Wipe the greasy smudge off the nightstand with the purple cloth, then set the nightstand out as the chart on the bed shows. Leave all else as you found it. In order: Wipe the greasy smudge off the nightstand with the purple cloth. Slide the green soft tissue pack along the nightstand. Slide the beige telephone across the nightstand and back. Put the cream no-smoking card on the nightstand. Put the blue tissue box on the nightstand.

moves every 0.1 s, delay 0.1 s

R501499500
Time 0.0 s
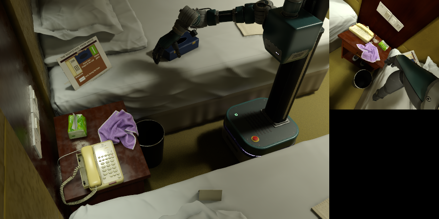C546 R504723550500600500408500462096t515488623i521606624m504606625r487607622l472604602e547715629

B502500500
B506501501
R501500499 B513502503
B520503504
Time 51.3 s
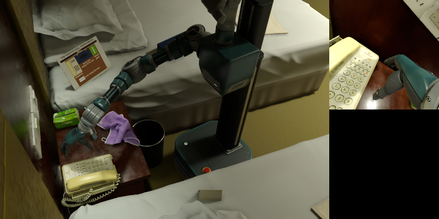C546 R403780455499600500405499468096t515490623i521604625m504605625r487605622l472602604e463733539

R541476499500491500500e496498519
R546481498501489500500
R547483498501489500500
R548484497500489499500
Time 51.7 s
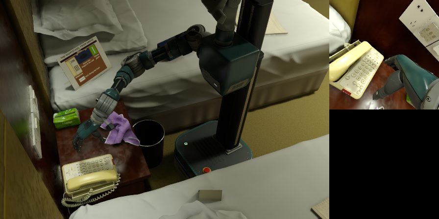C546 R420769455499600500411499455096t515489623i521604625m504605625r487605622l472602604e462732547

R547484497500489499500
R535488498500492500500
R517495499
R504500500501499499500
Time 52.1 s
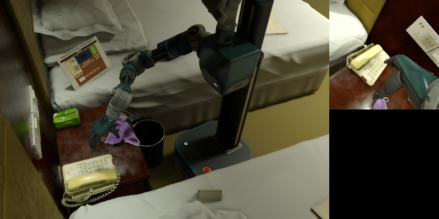C546 R437764454499600499418498443096t515489623i521604625m504605625r488605622l472602604e462733551

hold
hold
R501499499i499500500m500498500
Ri498501500m500481498r500489501l500499501
Rt500499500i496501499m500457485r500458493l502477506
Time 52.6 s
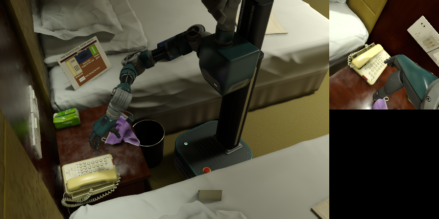C546 R437764454500600500418500443096t515489623i521604625m504604625r487605622l472602604e462733551

Rt500498500i495501499m501445462r501441470l506447495
Rm502459457r503449448l507439468
Rm502481468l504461452
Rr500494474
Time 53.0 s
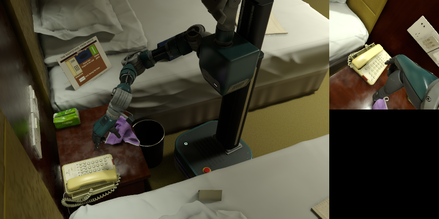C546 R437764454500600500418500443072t515488623i516602625m505548592r489546594l478551600e462733551

Rm500498493r500500491l499501482
Rm500500495r500500495l501500497
Rm500500496r501500498l501500498
R507499497500499500500t500509501i499496500r501500499
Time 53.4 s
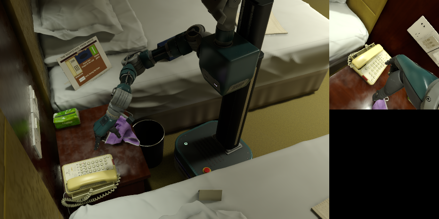C546 R437764454500600500418500443070t515488623i516602625m506543576r490540567l478539561e462733551

R526499487500494500500t500515502i499491501
R543499478500489500500t500516501i500489500e502502486
R550499475500487500500t500514501i500495499e503502482
R550498475500487500500t500512500e505503479
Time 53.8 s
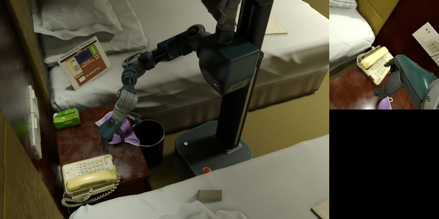C546 R447764449500600500423500436052t515501625i515592627m506544575r491540567l479539560e462733547

R551499475500488500500t500512500i500496499e506504476
R550499475500488500500t500511500i500490500
R550499475500487500500t500503500i500489500
R550498475500487500500t500502500i500489500
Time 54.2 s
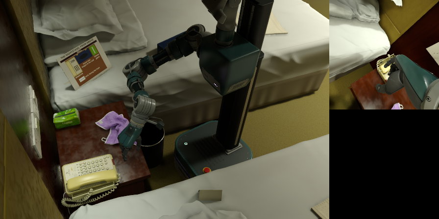C546 R468763439500600500436500423035t515515625i515586626m506544574r491540567l479539560e465735537

R550498475500487500500t500501500i500496500
R550499475500488500500i500495500
R550499476500488500500t500499500
R550499476500487500500t501508498i501489498m500500498r500500498l500500499e514498470
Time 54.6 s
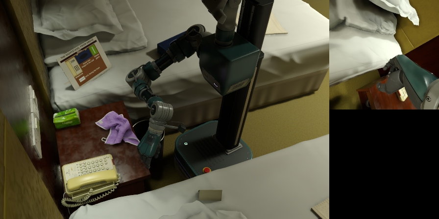C546 R490763428499600500452500412028t515517625i515577626m506544574r491540567l479539560e470736524

R550499475500487500500t500502500i500499500m500500499r499500500e515496469
R550498475500488499500m500500501e513487468
R550498475499488499500m500500501r500500501e508473468
R550498475499487500500e507464467
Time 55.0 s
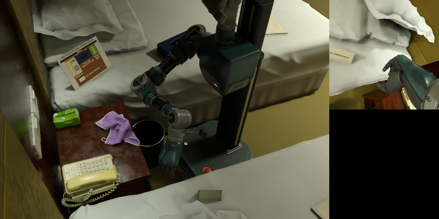C546 R512762417500600500470500405023t515520624i515572625m506543574r490540566l479539559e476734510

R550499476500487500500e515473467
R549498476500488500500e524487469
R549498476500488499500e529495471
R544499479499489499500e527497476
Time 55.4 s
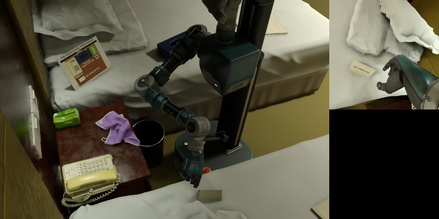C546 R533762406499600500488500401025t515519625i515574626m506544574r490540566l479539559e483722495

R525499489499494500500
R507499497
hold
hold
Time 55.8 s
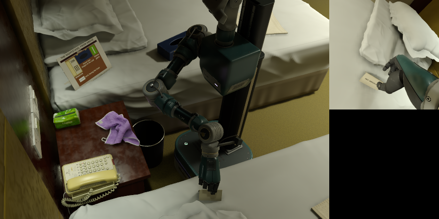C546 R545762400499600500498500400025t515519625i515574626m506544574r490540566l479539559e491721488

hold
R503513503t500503500i500498500
R506525505t500505499i500495499r500500499
R505526504t500510498i500491498m500500498r500500498l500500499
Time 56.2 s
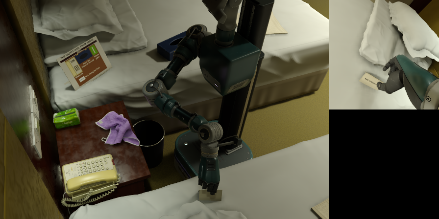C546 R545764400500600500498500400024t515519625i515574626m506544574r490540566l479539559e491722489

R502520502t500501500i500499500m499500500r499500500l500500501
R500511501m500500501r500500501l500500501
R500503501r500500501
R500500501
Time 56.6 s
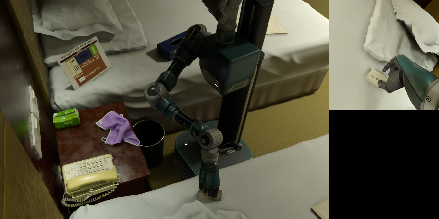C546 R546772401500600500498500400018t515524624i515570625m506543574r490540566l479539560e492727490

Rt500503500i500497500
Rt500506500i500494500
Rt500506500
Rt500505500i500494500
Rt500505500i500494500
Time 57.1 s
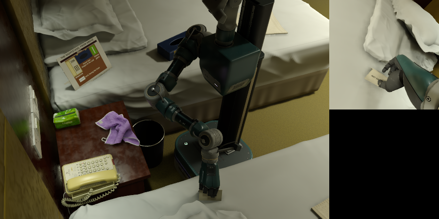C546 R546773401500600500498500400013t515527625i516567626m506543575r490540566l478539560e492727490

Rt500504500i500494500
Rt499504500i500494500
Rt500505500i501494500
Rt500505500i501494500
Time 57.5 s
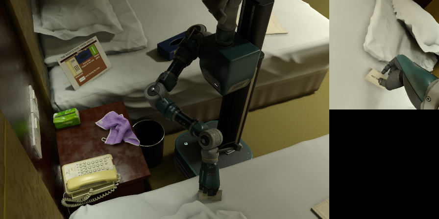C546 R546772401500600500498500400005t515532625i516560626m506543575r490540566l478539560e492727490

Rt500505500i501494500
Rt500503499i500496499
Rt500508497i501491496m500500498r500500498l500500498
Rt501513495i502486494m500500497r500500497l501500497
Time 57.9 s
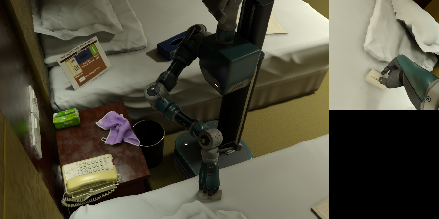C546 R546772401500600500498500400000t515535625i516556627m506543575r490540566l478539560e492727490

Rt502516494i503486493
R500497501t502517494i503485494m500500497r500500497l501501497
R500483501t502516495m500500497r500500497
R501470501m500500497l501500498
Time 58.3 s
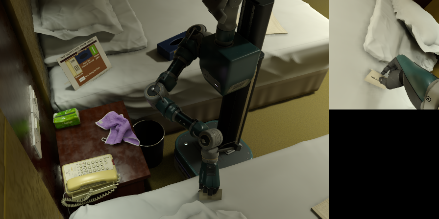C546 R546772401500600500498500400000t515536624i517555626m506544572r490540563l479539557e492727490

R501476501m500500497r500500497l500500498
hold
R501499500m500500497r500500497l500500498
hold
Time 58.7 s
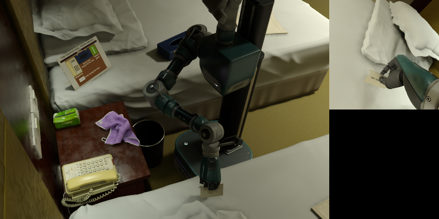C546 R546764402500600500498500400000t515537624i518555626m506544568r490540560l479540554e491724489

R498500502500502500500m500500497r500501498l500501498
R483500511500508500500e488500509
R468500520500514500500e478501518
R460501524500518500500t503514495m500501498r499501499l500501499e476503522
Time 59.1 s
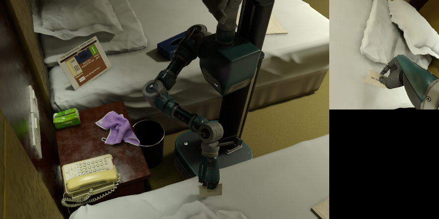C546 R543764403500600500493500400000t515537624i518555626m506544565r491541558l479540552e489724490

R460501524500519500500e478504523
R460501524501518500500e479504523
R460501524501518500500r500502499e481504523
R461502524500518500500e482504524
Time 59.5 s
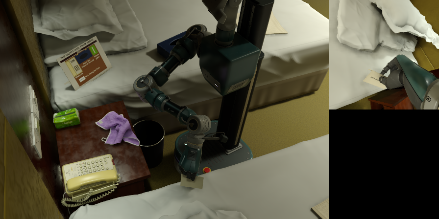C546 R526764413500600500466500406000t515537624i518555626m506545563r490541557l478541551e479725500

R461502524500518501500
R461502524501518501500
R461501524501518500500
R461501524501518500500
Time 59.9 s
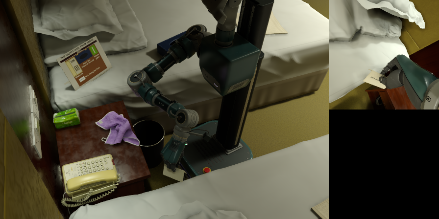C546 R508765424500600500442500419000t515537624i518555626m506545563r490543556l478541551e472727511

R461501524500518501500e488500523
R460501523500518501500e488498523
R461501523501518500500e490499522
R461502524501518500500t504515495e492501522
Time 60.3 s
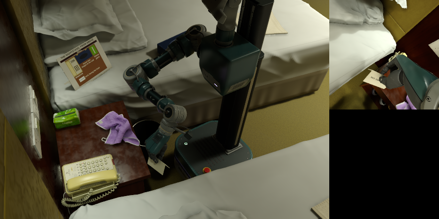C546 R490766434500600499422500437000t515537624i518555626m506545563r490543556l478541551e466728522

R461502524500518501500e492501522
R461502523500518501500e493500520
R463503522501518500500
R467508520501517500500
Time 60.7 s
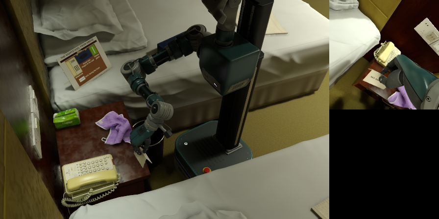C546 R473767445500600500408500461000t516536624i518555626m506545563r490543556l478541551e463728531

R473516517500515500500
R482531511500509501500
R491542506e505515509
R497538502
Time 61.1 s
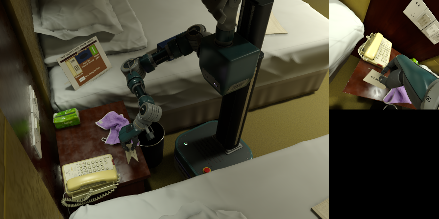C546 R461774452500600500402500481000t516536624i518555626m506545563r490543556l478541551e463732538

R500526500
R501518500
R501513500
R501507500
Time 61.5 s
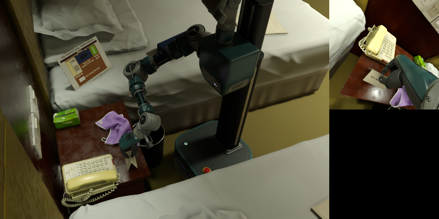C546 R460787453500600500402500481000t516536624i518555626m506545563r490543556l478541551e465737539

hold
hold
R501500500
hold
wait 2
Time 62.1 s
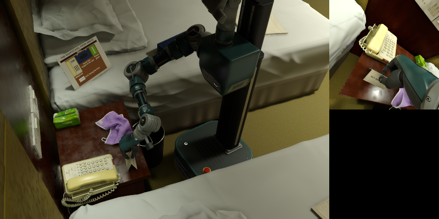C546 R460789453500600500402500481000t516536625i517556626m506545563r490543556l478541551e465737540

R501500500
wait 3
Rt502510497i501489496
Rt501503499i500497499
Rt500499500i500501500
Rt500499500i500501500
Rt500498500i500502500
Rt500498500i500502500
Rt500494500i499507500m500500502r500499502l500499501
Rt499489500i498513499m500499505r500497503l500499503
Rm500499504r500498506
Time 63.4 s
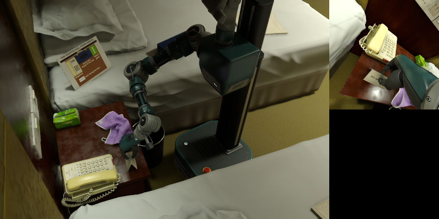C546 R460789453500600500402500481007t516531625i517561626m506545564r490542557l478541551e466737540

Rt499494500m500499507r500499504l501499505
Ri499502500m500500506r500500503
Rm500500506r500500502l500500503
R501494500m500500502r500500502l500500502
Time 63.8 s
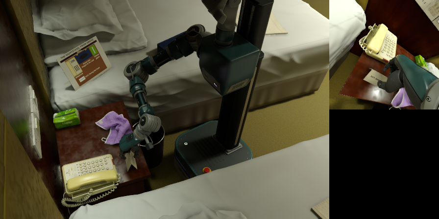C546 R460789453500600500402500481019t515523625i515571625m507543572r490541562l479540556e466737540

R501476501m500500502r500500502l500500502
R501459504500498500500t500497500i500502500r500500502
R501455512500492500500t500492500i500508500r500500502
R501460520501486500500t500486500i500513500r500500502l500500501e486477527
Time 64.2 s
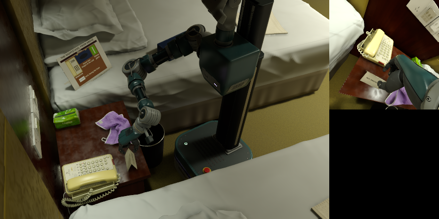C546 R460777454500600500402500478020t515522625i515572626m507543574r490540564l478540559e464734540

R501463525500483500500e487476535
R501464526500482499500e490478539
R501464527500481499500e493478541
R501468525500483500500i500501500e496479537
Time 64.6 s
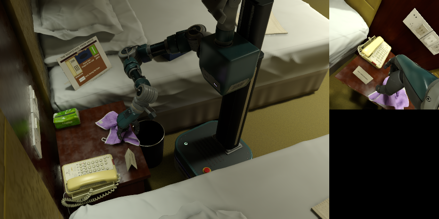C546 R460761465500600500411500454039t515510625i515584626m507543574r490540566l478540559e458724554

R501481515500490500500
R501493504
hold
hold
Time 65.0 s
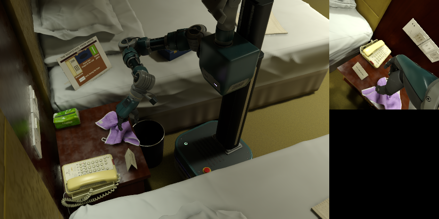C546 R460754471500600500418500443040t515509625i515584626m507543574r490540566l478540559e457719565

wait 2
Ri500502500m500500501
Rt500495501i501507501m499501514r500499505l501499501
Rt500487500i504514500m498515536r499503529l502497517
Rt500482499i505514500m497547548r497530552l499511540
Rt500484498i505514498m498559537r496562549l493545547
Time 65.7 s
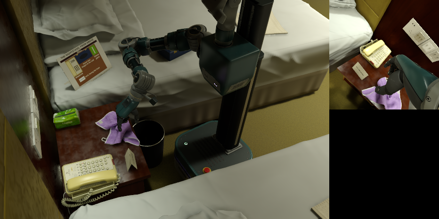C546 R460754471501600500418500443049t515504625i516591626m506544589r490539574l479538563e457719565

Ri503509498m500548516r497564527l491566526
Rm500524501r501536505l492553505
Rm500509499r501515498l499528493
Rr501505499
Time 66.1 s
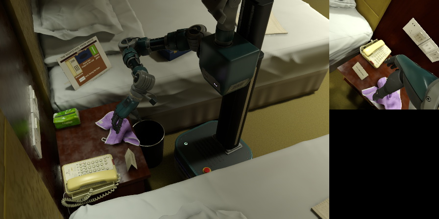C546 R460754471501600500418501443096t515488623i521605624m504603626r487602623l471596606e457719565

Rl502503498e502507499
Re505517498
Re507522498
R501500500e509525496
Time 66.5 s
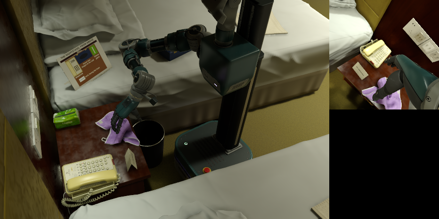C546 R460754471501600500418501443096t515488623i521606624m504606625r488606622l473602603e458722564

R501500502501499500500t500506502i500494502m500498500r500498500l499498501e509525498
R503499520502495500500t500512502i500488502m500492500r500492500l500493503e508512519
R506496541502491501500t500515501i500484501m500488500r500488500l500489505
R507495553503488500500m500488500r500488500l500488504
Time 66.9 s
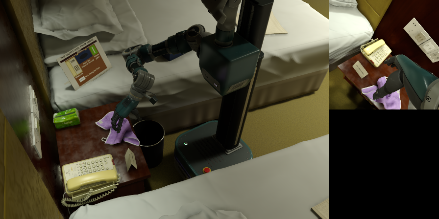C546 R460754474501600501419502441094t515493624i521600626m504604625r488604622l473598606e462731566

R507495554503487499500t500508499i500491499m500488500r500488500l499494502
R507495553503488500500t500509500i500496500m500488500r500488500l500496500
R507495553503488500500t500507500i500495500m500494500r500495500l499500499
R507495553504488499500i500496500m500495500r500495500l499502499
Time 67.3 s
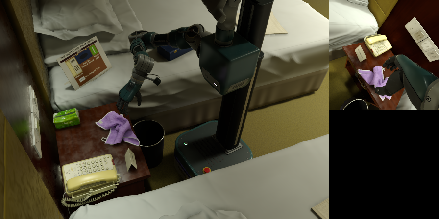C546 R463752498500600505431504427066t515506624i521586625m504588625r488588622l473584611e468723593

R507495553504488499500t500502500i500498500m500500499l499502498
R507495553503487499500t500507500i500496500m500498500
R507495553503487499500t499500500i500499500l500503498
R507495553503488500500t500505500i500496500m500498500l500501499
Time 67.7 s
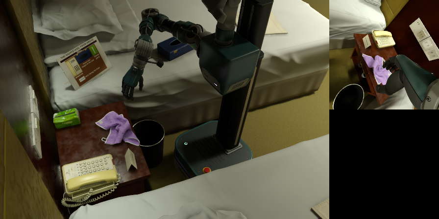C546 R466750521500599510447508416057t515512625i521583625m504585625r488583622l473584610e486705620

R507495553503488500500t500497500i500501500e563439528
R508495554503488500500m500499500e564449518
R508496554503488499500e561457511
R511498553504488499500e555469505
